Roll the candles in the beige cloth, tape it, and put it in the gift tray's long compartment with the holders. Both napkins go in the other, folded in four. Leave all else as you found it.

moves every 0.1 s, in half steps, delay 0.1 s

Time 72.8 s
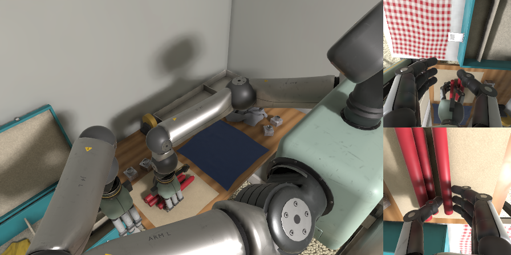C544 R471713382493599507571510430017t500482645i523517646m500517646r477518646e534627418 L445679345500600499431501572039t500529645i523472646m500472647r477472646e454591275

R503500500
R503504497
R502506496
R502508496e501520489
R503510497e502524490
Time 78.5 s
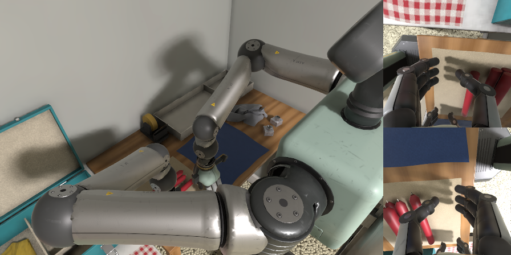C544 R506715391501600499569499428032t500475645i523524646m500524647r477524647e546610444 L476715363501600499431501572032t500526644i523476646m500476647r477476646e444605309

R504512499 L502512496497500497500
R504508499499500499500 L502510496
R503506500 L503506497
hold
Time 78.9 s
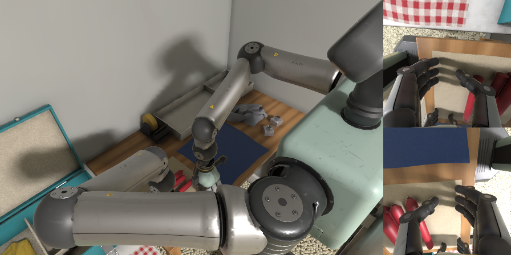C544 R506717391502600498569497428031t500475645i523524646m500524647r477524647e546612444 L475718363503600498431504572032t500526644i523476646m500476647r477476646e444607309

hold
hold
Rt500499501 L501500499
L501502499
L501504499t500500501
Rt500498501
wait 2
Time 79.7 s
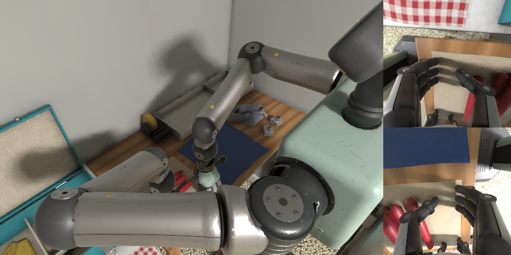C544 R506717391502600498569497428031t500475645i523524646m500524647r477524647e546612444 L475718363502600498431503572031t500525644i523476646m500476647r477476646e444608309

Rt500500501i500499500m500499500r500499500 Lt500499501m500502500
R501502501t500503500m500498500r500497500 L503502500t500498500i500501500r500501500
Rt500501500r500498500 L501502501t500490497i500505499m500506499r500505499
R501502501t500503500i500496500m500496500r500496500 Lt500485495i500508498m500508498r500508498
R501502501t500505499i500497500r500497499 L500502500t500479492i500511497m500511497r500512497
R501502501t500500501i500499500m500499500r500498500 Lt500504502i500498501m500499501r500499501
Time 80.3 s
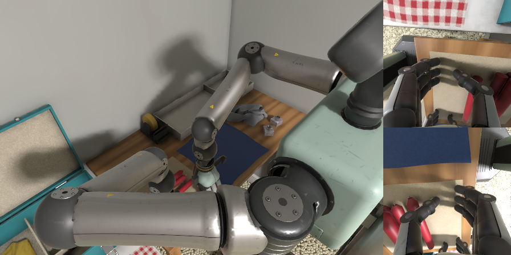C544 R506717392502600498569497428028t500477645i523523646m500522647r477522647e546612444 L475719363502600498431503572023t500521644i523478646m500479646r477478646e444608309

R501502501t500503500i500498500m500497500r500498500 L500498503t500507504i500499502m500499502r500499502
R501502501t500502500i500499500m500498500r500498500 Lt500507504i500497502m500498501r500497502
R501502501t500510497i500494499m500494498r500494498 L500498503t500495499i500503499m500503499r500503499
R501502501t500501501i500498500m500498500r500497500 L500500503t500485494i500508497m500508497r500508497
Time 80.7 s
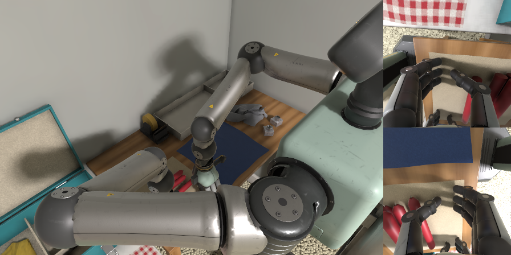C544 R506717392502600498569497428022t500479644i523520646m500519647r477519647e546612444 L475719363503600498431503572014t500515643i523481646m500483646r477482646e444608309

R501502501t500503501i500496500m500497500r500497500 L500500503t500479490i500512496m500512496r500512496
R501500501t500500501i500499500m500500501r500500501 L501498501t500485492m500509497
R501500501t500510496i500494498m500494498r500494498 L501498501t500510506i500495503m500495503r500495503
R500502503t500520491i500489496m500488496r500488496 L500498503t500511507i500495504m500499503r500495504
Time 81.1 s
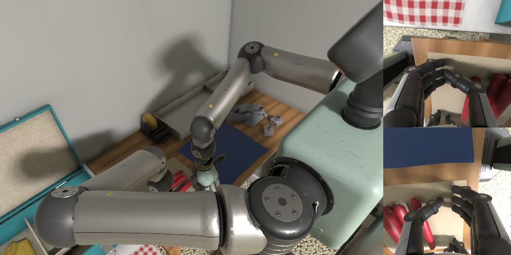C544 R505718393502600498569497428013t500484644i523516646m500516646r477515646e546612444 L474719364503600498431503572000t500502638i523491643m500489644r477492643e444608309

Rt500522489i500487496m500487495r500487495 L500498503i500494503m500496502r500494503
R499498501i500490497m500490497r500490497 L500498503t500499500i500502500m500501500r500502500
Rt500511494i500493498m500490497r500493498 Lt500502501i500501500m500501500r500501500
R500498503t500490507i500507504m500501502r500506504 L500500503t500500501i500504500m500504500r500504500
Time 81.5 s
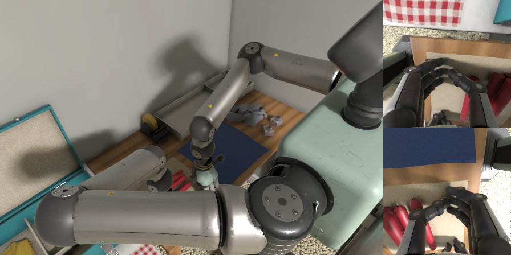C544 R505718393502600498569497428000t500499638i523504642m500510645r477503642e546612444 L474719364503600498431503572005t500510644i523486646m500487646r477487646e444607310

R500498503t500492507i500505505m500498502r500505505 Lt500499502r500504501
R500498503t500494506i500503504r500503504 L499500501i500504500m500504500
Rt500499503m500496501r500498502 Lt500498501i500504500m500504500r500505500
Rt500503501i500496500m500495500r500496500 Lt500497501i500504501m500504501r500506500
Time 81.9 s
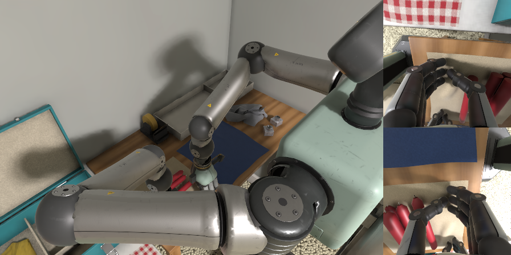C544 R504718393502600498569497428000t500493643i523508646m500510646r477506646e546612444 L473719365503600498431503572001t500509644i523489646m500490646r477490647e444607310

Rt500504501i500495500m500494500r500495500 Lt500496500i500504500m500505500
Rt500504500i500495500m500494499 Lt500496500i500505500m500506499r500506499
Rt500504500i500495500m500493499r500497500 Lt500496500i500506499m500507499
R503504500t500509496i500496498m500493497r500496498 Lt500496500i500505500r500504500
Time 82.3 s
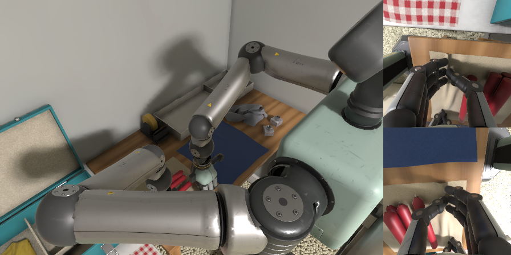C544 R504717394502600498569497428000t500494645i523504647m500507648r477502647e546612444 L473718365503600498431503572000t500506645i523494647m500493647r477496647e444607310

Rt500518490i500492496m500487495r500491496 Lt500495498i500502499m500505498r500502499
Rt500527483i500488493m500482491r500486493 Lt500484492i500506497m500511495r500507497
Rr500489494 Lt500475485i500511494m500517492r500512494
Rt500524485i500494497 Lt500474483i500512494m500519491r500512494
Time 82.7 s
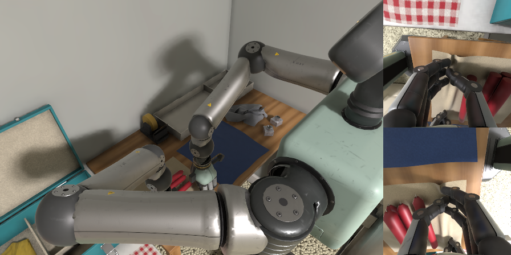C544 R504717394502600498569497428000t500497644i523495643m500508648r477494643e546612444 L473718365503600498431503572000t500505645i523499646m500493648r477501646e444607310

Rr500498499 Lt500476484i500508496
Rt500520486
Rt500520486 Lt500479486
hold
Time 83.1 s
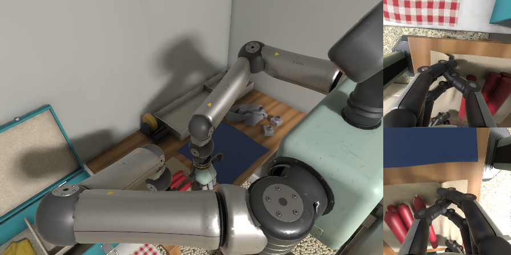C544 R504717394502600498569497428000t500501643i523490640m500511649r477487640e546612444 L473718365503600498431503572000t500499643i523510640m500489649r477512640e444607310

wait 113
R504504499
R504502499 L503500497
R503496500 L503496497
R503490500 L503490500
R501484501m500477490 L501482501t500481487
R501480501t500519487 L500478503
R500480503 L500480503
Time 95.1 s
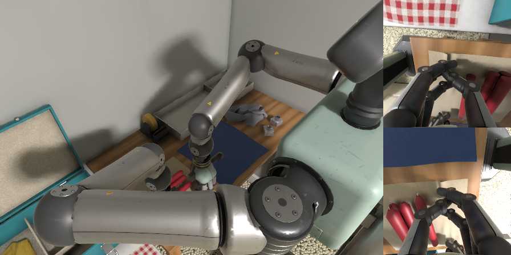C544 R504715394502600498569497428000t500502643i523490640m500512649r477487640e546611444 L473716365503600498431504572000t500498642i523510640m500488649r477512640e444606309

R500484503t500492502i500514506m500493497r500517506 L501486501
R501488501m500493498 L501490501t500508503i500486507m500508498r500484507
Rt500492502m500494498 L501492501
Rt500499499i500504502m500494498r500505502 Li500488505m500508497
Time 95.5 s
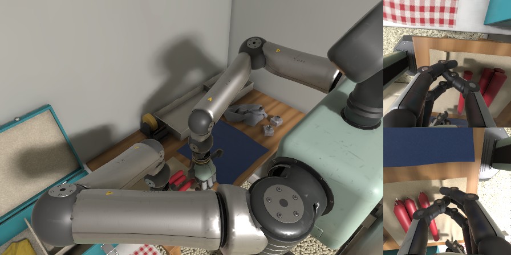C544 R503712394502600498569497428000t500496644i523498644m500510648r477498644e547609445 L472713366503600498431503572000t500499643i523508641m500488649r477510641e444605309

Rt500501499i500501501 Lt500502500
Rt500503498m500495498r500499500
Lt500498499m500505498
hold
Li500501500r500500499
hold
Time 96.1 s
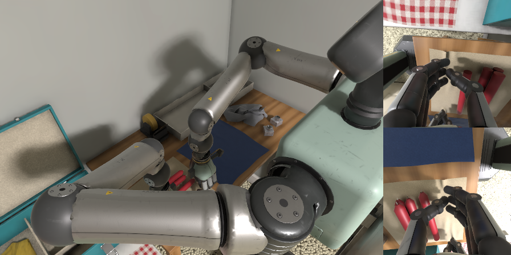C544 R503712394502600498569497428000t500494644i523503646m500508648r477503646e547609445 L472713366503600498431503572000t500506645i523497646m500492648r477497646e444604309

hold
hold
hold
hold
Lt500499499
Lm500504498
hold
Lt500498499r500501500
Rt500501499 Lm500505498
Rm500496498
hold
hold
hold
hold
Rm500496499
Lm500504498
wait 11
Lt500499499
hold
hold
hold
R506500497t500501500i500501500m500498499r500501500 L506500497t500500499i500499500m500503499r500499501
R509500492t500499500i500502500m500499499r500502500 L509500492t500502500i500498500m500502499r500498501
R513500488t500493501i500507500m500504499r500507501 L513500488t500507501i500493500m500497499r500493501
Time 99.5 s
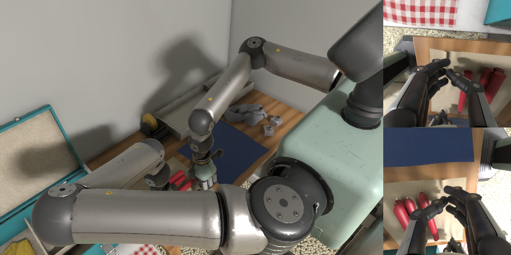C544 R504712394502600498569497428000t500494644i523503646m500508648r477503646e547609445 L473713365503600498431504572000t500506644i523497646m500492648r477497646e444605309

R516500485t500496501i500504500m500501499r500505501 L516500485t500504501i500496500m500499499r500496500
R516500485t500494501i500506501m500504500r500507501 L516500485t500506500i500494500m500496499r500493500
R513502488t500493500i500508500m500506500r500508500 L513502488501500501500t500507500i500492500m500493500r500492500
R510502493t500490500i500510500m500509500r500510500 L507502493t500510500i500490500m500491500r500490500
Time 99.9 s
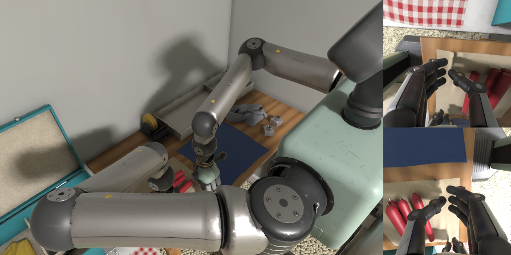C544 R506712391502600498569497428005t500488645i523509647m500511647r477509647e547609445 L475713362502600498431503572004t500512644i523491646m500490647r477491646e444605307

R507502496t500489500i500512500m500511500r500511500 L507502496t500511500i500488500m500489500r500489500
R506502497t500488500i500512500m500511500r500512500 L506502497t500512500i500488500m500489500r500488500
R506502497t500488500i500512500m500511499r500512500 L506502497t500512500i500488500m500489500r500488500
R503502497i500509500r500509500 L504502499m500492500r500491500
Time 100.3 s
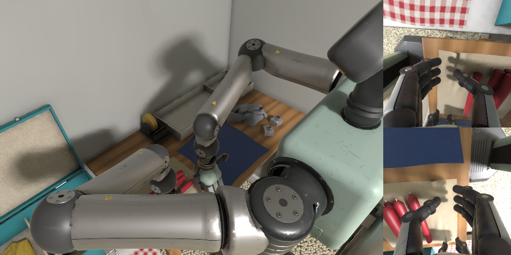C544 R507713390502600498569497428025t500478645i523520647m500521647r477520647e546610444 L476714361502600498431503572025t500522644i523480646m500479647r477480646e444606306

R503504497m500505500 L504502499
R504504499 L503504497i500497500e501498507
R504504499 L501504499
R504504499 L503504500
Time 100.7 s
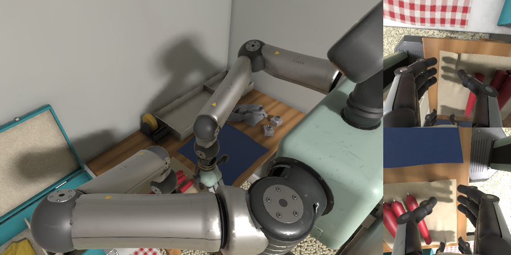C544 R508714390502600498569497428041t500470645i523529647m500528647r477529647e546611444 L477716361502600498431503572041t500530645i523471646m500472647r477472646e444606307

R501506499 L503504500
R501508499 L503508500
R503510500 L503510500
R503510500 L503508500
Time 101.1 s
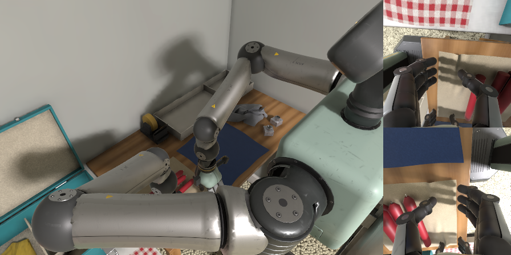C544 R508716390502600498569497428041t500470645i523529647m500529647r477529647e546612444 L477717361502600498431503572041t500530644i523471646m500471647r477471646e444607307

R503508500 L503506500
R503504500
L501502499
Rt500499501 L501502499t500500501
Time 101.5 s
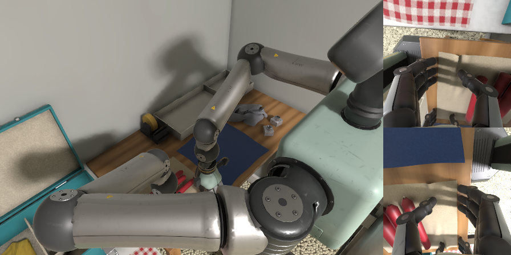C544 R508717390502600498569497428041t500470644i523529647m500529647r477529647e546613444 L477718361502600498431502572041t500530644i523471646m500471647r477471646e444608308

Lt500501501
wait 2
R503502503t500501500i500499500m500499500r500499500 Lt500499500m500501500
Ri500498500m500498500r500498500 L500502500t500496499i500502500m500503499r500502500
R501502504500500500500t500502500i500499500 L499502501t500499500i500501500m500502500r500501500
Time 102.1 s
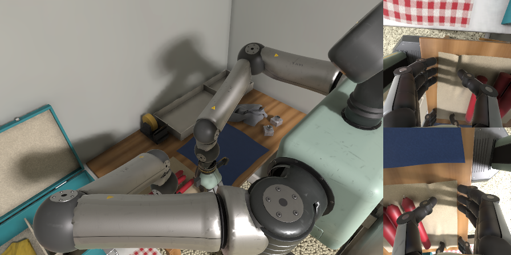C544 R508717390502600498569497428041t500470645i523529647m500529647r477529647e546613444 L477718361502600499431502572041t500530645i523471646m500471647r477471646e444608308

Rt500507499i500496499m500496499r500496499 L500500503t500497500i500504500m500503500r500503500
R500500503t500502501i500497500m500498500r500497500 L501500501t500495500i500502500m500503500
Rt500504499m500497499r500497499 L501500501t500500501i500500501m500501500r500501500
R501500501t500500501i500500501m500499500r500499500 L501500501t500498501i500503500m500502500r500503500
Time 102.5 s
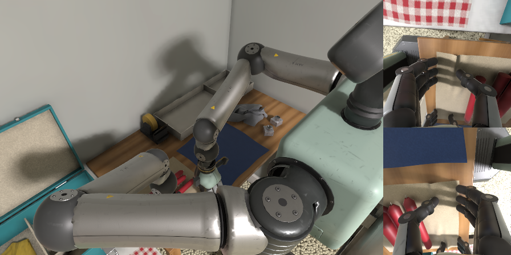C544 R507717390502600498569498428033t500474644i523525646m500525646r477525646e546613444 L476719362502600499431502572033t500526644i523474646m500475647r477474646e444608308

R503500503t500501500i500497500m500497500r500497500 L500500500t500497500i500502500m500502500
R501500504t500504499m500498500r500498500 L499500501t500489497i500507499m500507499r500507499
Rt500500501i500498500m500500501r500500501 Lt500499500i500502500m500502500r500502500
R500500503t500499501 L501500501t500499500
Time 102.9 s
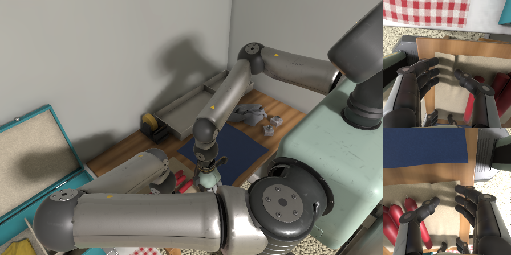C544 R507718391502600498569497428029t500477644i523523647m500523646r477523646e546613444 L475719362502600499431502572025t500521643i523477646m500479646r477478646e444608308

Rt500505499i500497499m500497499r500497499 L501498501t500495499i500504499m500503499r500503499
R500500503t500514495i500491497m500490497r500490497 L500500503t500486496i500508498m500508498r500508498
Rt500523490i500486495m500485495r500485495 L500500503t500479491i500512496m500512496r500512496
R500500503t500522490i500487496m500487496r500487496 L500498503t500481492i500511497m500512497r500512497
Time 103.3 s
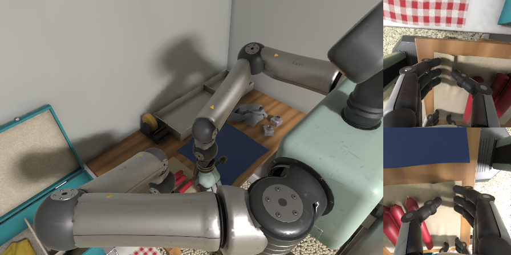C544 R506718391502600498569497428017t500484642i523518645m500518645r477518645e546613444 L475719363502600498431503572013t500514642i523482645m500483645r477483645e444608308

Rt500492504i500504502m500504502r500504502 Lt500488495i500508498
R501498501t500487508i500508504m500507504r500507504 L501498501t500514507i500495503m500494503r500494503
R501498501i500506504m500505504r500506504 L500498503i500493504r500492504
Rm500501501 Lt500515507
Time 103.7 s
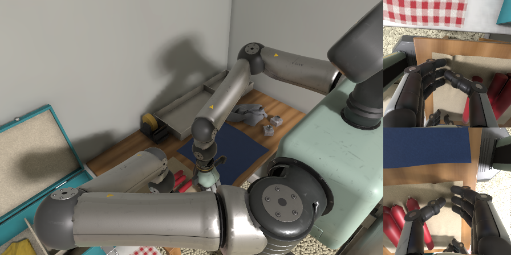C544 R506718392502600498569497428013t500486643i523517646m500517646r477517646e546613444 L475719363502600498431503572002t500507640i523488644m500487645r477488644e444608309

R501500501t500496501
Rt500496501
Rt500496501 Lt500504501
R503500500t500494501i500501500m500501500r500501500 Lt500506501i500498500m500498500r500498500
R503496500504500504500t500493501i500502499m500502500r500503499 L503498500504500504500t500507501r500497500
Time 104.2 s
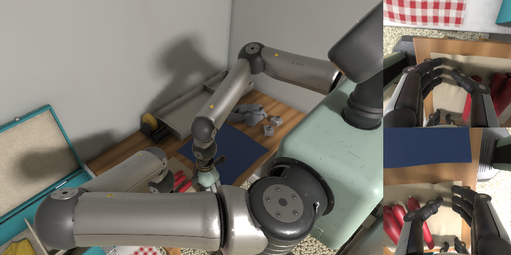C544 R506718392502600498569497428016t500483644i523517647m500517646r477517647e546613444 L475719363502600498431503572016t500517644i523483647m500483646r477483647e444608309

R503492500508500509500i500502499r500502499 L503494500508500509500r500498500
R503488497515500514500i500504500m500504500r500504500e488478484 L504488499512500513500t500507501i500497500m500497500r500497500
R503484497518498517500t500499500m500503500r500502500e484476476 L504482499518500517500t500502500
R503482497518500517500t500498500i500504501m500504500r500504501 L504482496519500518500t500502500i500496500m500496500r500496500
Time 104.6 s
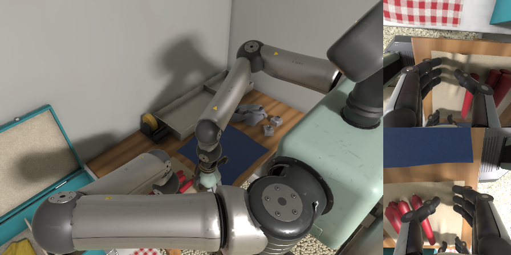C544 R506716392496600504569506428024t500477645i523519646m500519646r477519646e545610443 L474718363496600504431495572024t500523645i523481647m500481646r477481647e444607307

R503486500516500515500t500499500i500502500m500502500r500502500 L503484497516500515500r500498500
R501488501514500512500t500496500i500505500m500505500r500505500 L503488503514500512500t500504500i500495500m500495500r500495500
R501492501508500509500t500499500i500501500m500501500r500502500 L503492503508500509500t500501500i500498500m500498500r500498500
R501494501507500507500t500496500i500504500m500504500r500504500 L503494500507500507500t500504500i500496500m500496500r500495500e499514487
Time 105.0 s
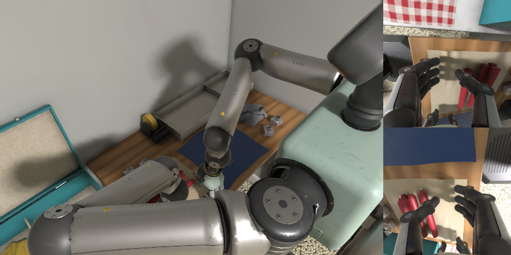C544 R505713392484597516568523430031t500475645i523523647m500524647r477523646e542607438 L474714363484597517432477570031t500526645i523477647m500476646r477477647e445608301

R501494501508500506500t500499500i500501500m500501500r500501500 L503494500507500507500t500501500i500499500m500499500r500498500e502516485
R501494499508500506500t500495500i500505500m500505500r500505500 L501494499505500506500t500505500i500495500m500496500r500496500e503510489
R503496500505500506500t500499500i500501500m500501500r500501500 L500494500505500506500t500501500i500499500m500499500r500499500
R501496501504500504500t500496500i500504500m500504500r500504500 L500496503505500506500t500504500i500496500m500496500r500496500
